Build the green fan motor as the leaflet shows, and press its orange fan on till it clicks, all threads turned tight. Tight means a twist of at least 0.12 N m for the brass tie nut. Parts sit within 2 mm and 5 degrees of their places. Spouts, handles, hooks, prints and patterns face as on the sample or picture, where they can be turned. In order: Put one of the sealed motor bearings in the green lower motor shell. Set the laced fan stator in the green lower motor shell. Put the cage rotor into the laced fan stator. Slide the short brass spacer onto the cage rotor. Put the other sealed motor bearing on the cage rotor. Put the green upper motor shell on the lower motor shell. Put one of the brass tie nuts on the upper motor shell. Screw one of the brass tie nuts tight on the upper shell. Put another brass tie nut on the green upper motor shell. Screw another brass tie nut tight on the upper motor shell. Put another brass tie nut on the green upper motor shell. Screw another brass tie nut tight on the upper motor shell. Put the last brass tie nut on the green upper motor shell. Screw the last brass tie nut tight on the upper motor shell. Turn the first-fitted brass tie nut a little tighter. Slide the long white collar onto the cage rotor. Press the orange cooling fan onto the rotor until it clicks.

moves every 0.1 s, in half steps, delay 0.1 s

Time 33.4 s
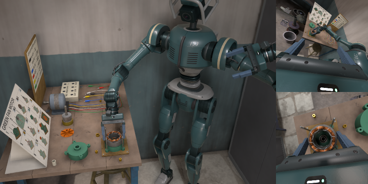C530 R471728519507587451401500486092e476682620 L597617504412543518499460592110e678652527

R500500500500500500508
hold
R501492503
R502476501
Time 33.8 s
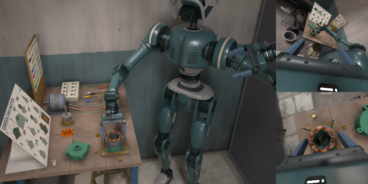C530 R471728519507587451401500486100e477681620 L597617504412543518499460592110e678652527

R500480500500500500482
R500492500
hold
hold
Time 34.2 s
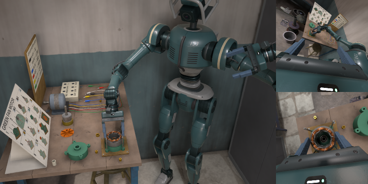C530 R471724519507587451401500486082e476680620 L597617504412543518499460592110e678652527

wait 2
R500504500
R500508500
R502516501
R502524504
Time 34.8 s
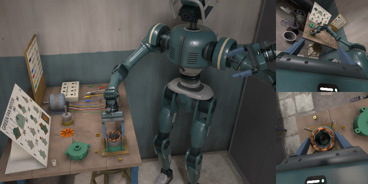C530 R471725519507587451401500486082e476681620 L597617504412543518499460592110e678652527

R501532506
R503540507
R504548509
R504554509
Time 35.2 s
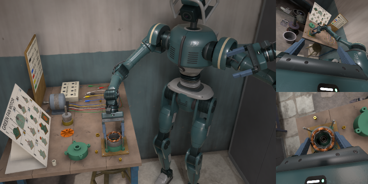C530 R471725519507585448401500486082e476681621 L598616504411543518499460592110e677652527

R504558509
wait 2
R504560509
R505562510
R505564510
R505566510
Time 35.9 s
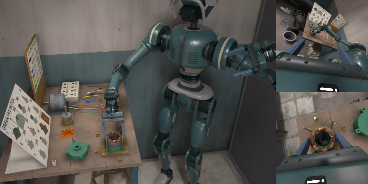C530 R471725519507584447401500486082e476682621 L598616505411543518499460592110e677652527

R505568510
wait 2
R502540508509500501500
R500512504506500502500
R496482502504502500500
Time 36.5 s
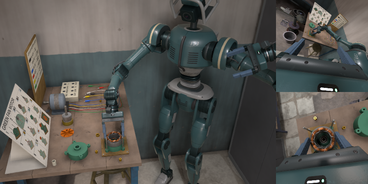C530 R471725519507584447401500486082e476682622 L597617504412543518499460592110e678652527

R490454501500504500500
R470432514496514500500e483486515
R448438533497526501460
R430456548499532502460
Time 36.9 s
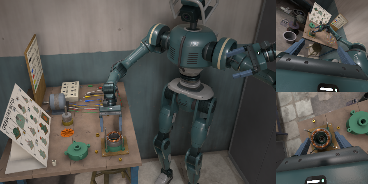C530 R466715521503584446400500494080e473680623 L597616504412543518499460592110e678652527

R418472555500534500460
R413486559500534500500
R410494559497534501500
R411500562497534501500
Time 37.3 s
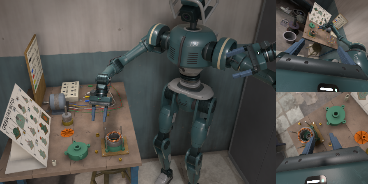C530 R448709534488584447402499520044e468677634 L597616504412543518499460592110e678652527

R411500562500534500500
R411500562500534500500
R411500562500534500500
R411500562499534502500
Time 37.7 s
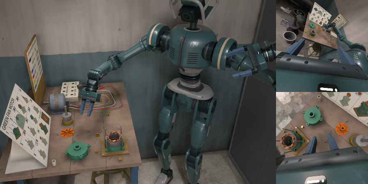C530 R428709548474583451411499545036e465675644 L597616504412543518499460592110e678652527

R413502563497534501500
R413500563498534499500
R417500561500532500500
R426500553499528502500
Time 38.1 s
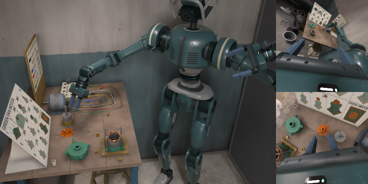C530 R409708562463583458425500567036e463673650 L597616504412543518499460592110e678652527

R439500544499524502500e501500503
R455498533500518500500e499500497
R472502522500512500500
R483500513502508501500
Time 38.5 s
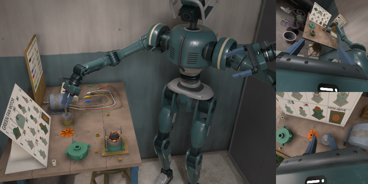C530 R397708570456582464437500578036e463672651 L597617504412543518499460592110e678652527

hold
R501500498500500500500
hold
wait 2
R500502500
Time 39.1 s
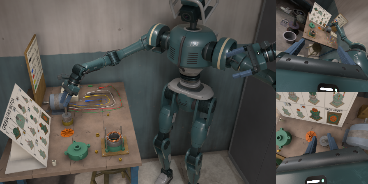C530 R395708571455582465439500579036e463671651 L597617504412543518499460592110e678652527

hold
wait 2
R503514502
R507530504
R504546505
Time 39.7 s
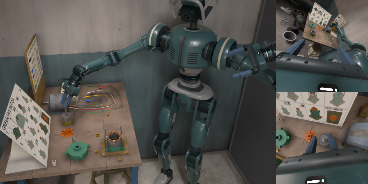C530 R396711572455582465439500579036e463672651 L597617504412543518499460592110e678652527

R502558501
R500554500
R500544500500498500487
R500530500
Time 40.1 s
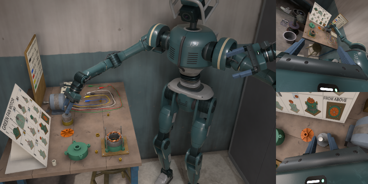C530 R396722572455582465439500579036e465675651 L597617504412543518499460592110e678652527

R502518501
hold
R500502500
R500500500500500500483
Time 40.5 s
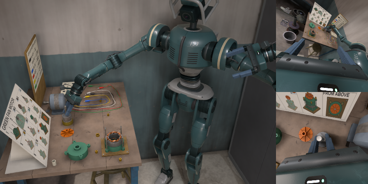C530 R396725572455582465438500579023e466677651 L597617504412543518499460592110e678652527

hold
R500500500
hold
hold
hold
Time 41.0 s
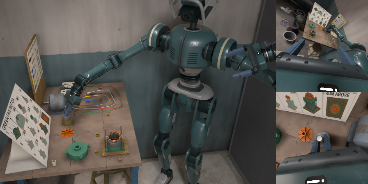C530 R396725572455582465438499579013e466677651 L597617504412543518499460592110e678652527

R500482500500500500500
R501464498
R510440492499498502500
R523426482499494502500
R549428464499490502500
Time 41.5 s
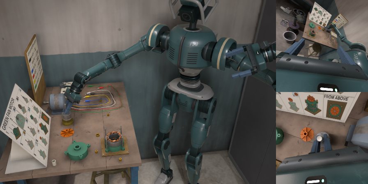C530 R397720572455583466438499578013e465675652 L596617504412543518499460592110e678652527

R570444450499486502500
R581458443499484502500
R583464439497484501500
R585468438497484501500
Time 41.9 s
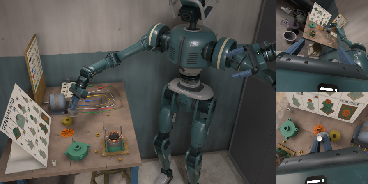C530 R411709562459583462431499572013e464674650 L597617504412543518499460592110e678652527

R586470439499484502500
R586468439499484502500
R585470440499482502500
R585470440498484499500
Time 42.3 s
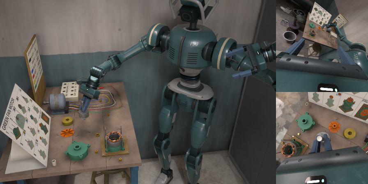C530 R429703548464582457422499563013e465675643 L597617504412543518499460592110e678652527

R585470440498484499500
R585472440499484502500
R587478441499484502500e521508445
R587486441498484499500
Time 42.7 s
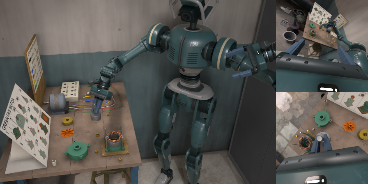C530 R448698534469582452415499553013e467675632 L597617504412543518499460592110e678652527

R584500442498484499500
R572526451499484502500
R557548463499486502500
R531558482500490500500
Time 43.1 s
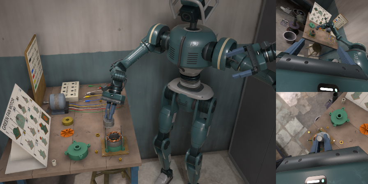C530 R466700522475582449409499542013e473678620 L597617504412543518499460592110e678652527

R510552495
R501540503500498500500
R501522503
R501508503
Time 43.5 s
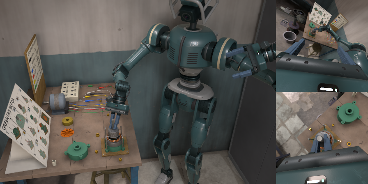C530 R470712519478582448407499537013e476682620 L597617504412543518499460592110e678652527

hold
hold
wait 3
R501492503
hold
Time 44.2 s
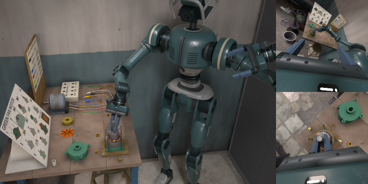C530 R470714519478582448407499537013e477683621 L597617504412543518499460592110e678652527

R500492500
hold
hold
hold
R503498502
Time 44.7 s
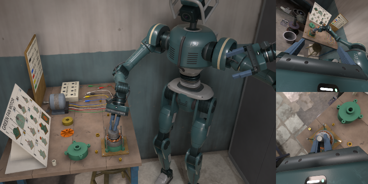C530 R470713519478582448407499537013e477682621 L597617504412543518499460592110e678652527

R506504502497500501500
R504506500
R501506503
R501506503
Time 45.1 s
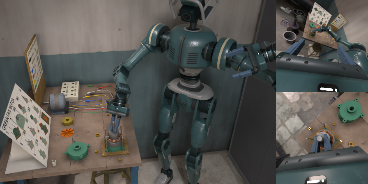C530 R470715519478582447407499537013e477683621 L597617504412543518499460592110e678652527

R501506503
R502504501
R502506501
R502506501
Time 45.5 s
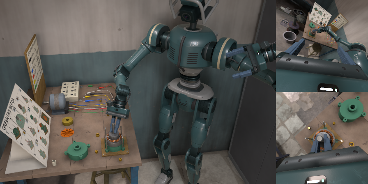C530 R470718519478582447407499537013e477684622 L597617504412543518499460592110e678652527

R502506501
R502504501
R502504501
R502506501
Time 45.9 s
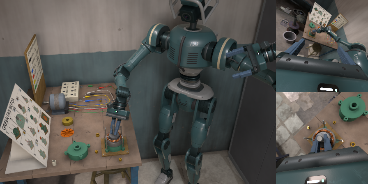C530 R470720519478582447407499537013e478685622 L597617504412543518499460592110e678652527

R502506501
R502506501
R502510501
R500512500
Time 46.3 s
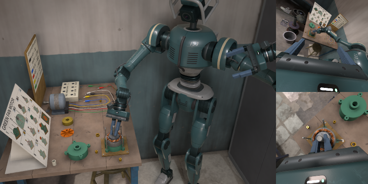C530 R470722519478582447407499537013e478685622 L597617504412543518499460592110e678652527

R500514500
R500512500
hold
hold
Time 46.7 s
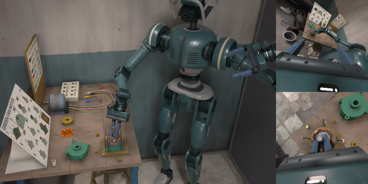C530 R470723519478582447407499537013e479686622 L597617504412543518499460592110e678652527

hold
R500514500
R499520502
R499526502
R501536503
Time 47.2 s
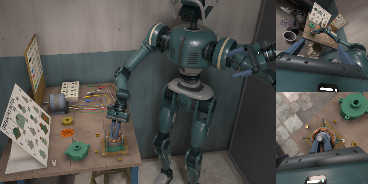C530 R470724519478581446407499537013e479686622 L597616504412543518499460592110e678652527

R501546506
R500554507
R502560508
R502564508
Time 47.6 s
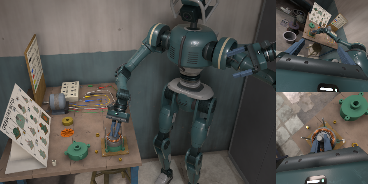C530 R470724519477580444407499537013e479686623 L598616505411543518499460592110e677652527

R502564508508502495500
hold
hold
R503532507
R502506504
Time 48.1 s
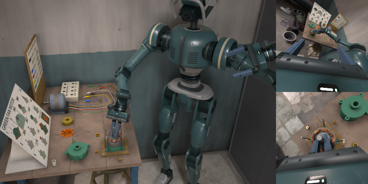C530 R470724519477579444407499537013e479687623 L598616505411543518499460592110e677652527

R502498504
R503500502506500499510
R503500502504500498500
hold
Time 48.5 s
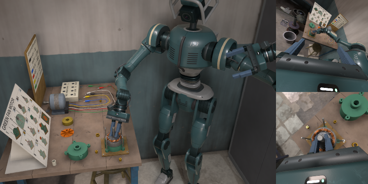C530 R471723519478581446407499537022e479686622 L597616504412543518499460592110e678652527

hold
hold
hold
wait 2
R500504500
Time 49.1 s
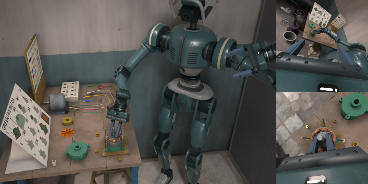C530 R470723519478582447407500537023e479686622 L597616504412543518499460592110e678652527

hold
R500504500
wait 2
R500476500
R500448500
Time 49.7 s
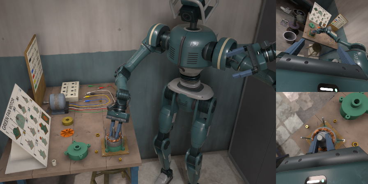C530 R470724519478582447407500537023e479686622 L597616504412543518499460592110e678652527

R496422502
R489418510
R462454530
R435502554500500500519
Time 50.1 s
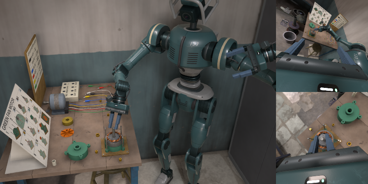C530 R469709520478582447407500538023e475681621 L597617504412543518499460592110e678652527

R426534564
R430548562
R437564555
R444574547
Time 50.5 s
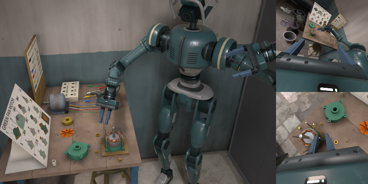C530 R455714533478582447407500538023e470681635 L597616504412543518499460592110e678652527

R459574535
R474568522
R489556510502500501500
R498540503
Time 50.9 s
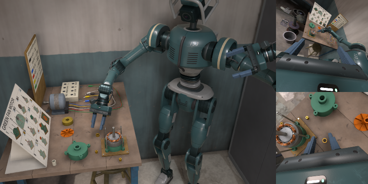C530 R445729541478582447407500538042e471684643 L597616504412543518499460592110e678652527

R500520500
R500506500
hold
hold
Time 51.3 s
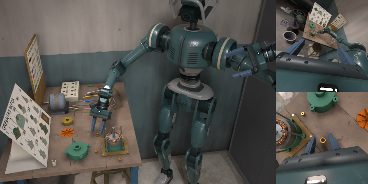C530 R445735541478582447407499537042e472685643 L597617504412543518499460592110e678652527

R501508503
R501516503
R502520501
R503518499498500499487
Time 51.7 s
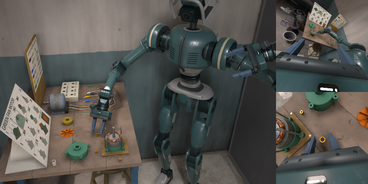C530 R445737542478582447407499538042e472686643 L597617504412543518499460592110e678652527

R502516501
R500512500
hold
hold
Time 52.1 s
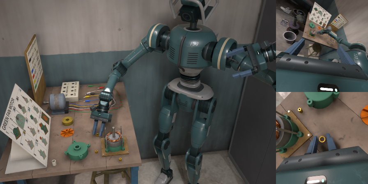C530 R445740542478582447407500538029e473687643 L597617504412543518499460592110e678652527

R500500500500500500481
hold
hold
hold
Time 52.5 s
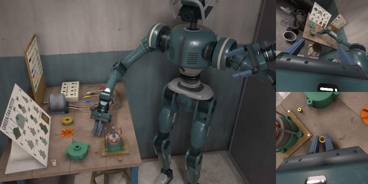C530 R445740542478582447407500538019e473687643 L597617504412543518499460592110e678652527

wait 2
R500484500
R500466500
R502444497
R508430495
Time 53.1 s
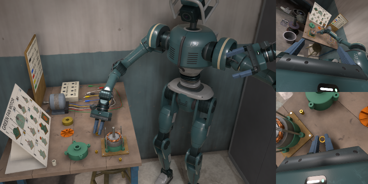C530 R445737541478582447407500538019e472686643 L597617504412543518499460592110e678652527

R517418485
R529412473
R543418461
R554432452
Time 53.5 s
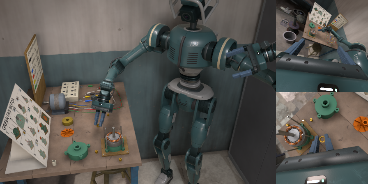C530 R449719538478582447407500538019e469681641 L597617504412543518499460592110e678652527

R561450444e516500437
R565466442
R558480449
R543492461
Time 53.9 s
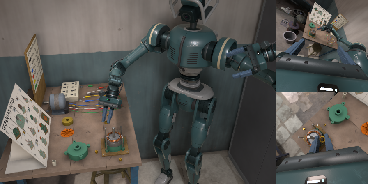C530 R462707526478582447407500538019e472680628 L597617504412543518499460592110e678652527

R530498472499498502500
R521500482
R511498490
hold
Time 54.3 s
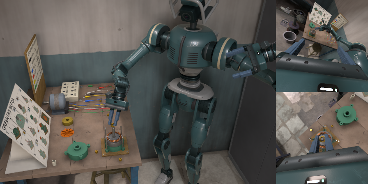C530 R470706520478582447407499537019e475680621 L597617504412543518499460592110e678652527

hold
hold
R500504500
R500508500501500498500
R500512500
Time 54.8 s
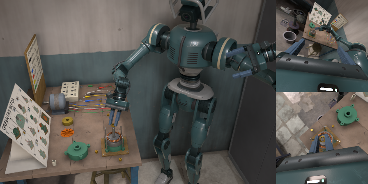C530 R470706519478582447407499537019e475680620 L597617504412543518499460592110e678652527

R498512499
R500510500
R500508500
R500506500
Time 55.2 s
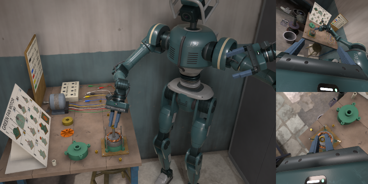C530 R470709519479582447407500537019e476681620 L597617504412543518499460592110e678652527

hold
hold
R500514500
R500528500
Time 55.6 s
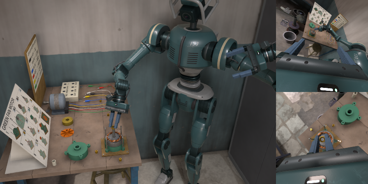C530 R470709519479582447407500537019e476681620 L597617504412543518499460592110e678652527

R500540500
R500546500
R500542500
R500534500
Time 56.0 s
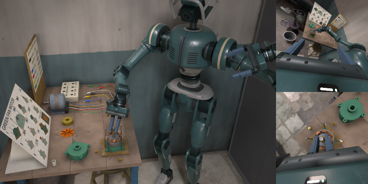C530 R470718519479582447407500537019e477684622 L597617504412543518499460592110e678652527

R500524500
R500516500
R500508500
hold
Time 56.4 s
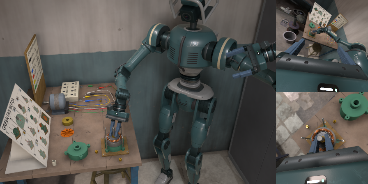C530 R470723519479582447407500537019e479686622 L597617504412543518499460592110e678652527

hold
R500502500
R500500500500500500511
R500498500
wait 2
